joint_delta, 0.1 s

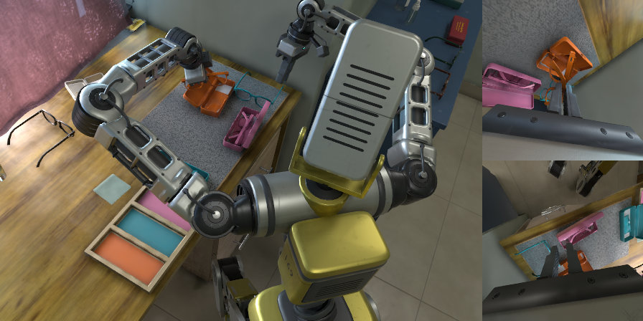R joints 110 24 -93 75 -60 94 13, 477 -70 189, -12 22 -97, -63 74 24, 16. L joints 123 43 -117 96 -69 53 -49, 543 143 164, 40 -36 -84, 90 -2 43, 6. Torso joints 235. Base. Camera -368 340 961, 58 -22 -78, -24 -97 10

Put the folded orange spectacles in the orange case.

R535551470570440530503500 L494415486407531554638494 B500500500
